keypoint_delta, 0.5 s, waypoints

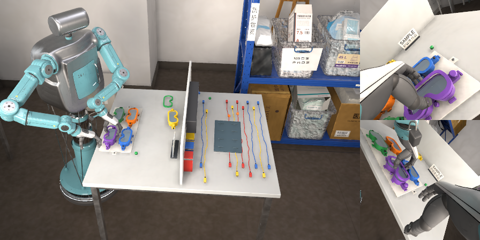R -502 1380 1590, 0 100 0, 95 0 30, 78, tips 15 0 125, 22 93 126, 4 93 126. L -408 1425 1769, -9 100 -1, -99 -9 7, 47, tips 15 -16 124, 21 -77 126, 4 -78 125. Base. Camera 1483, 0 60 80, 100 -1 0

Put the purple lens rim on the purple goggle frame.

R500500500504500501496500499t500501500i500499500m500500500 L499505504517502494488498496t500490499i500506499m500504499
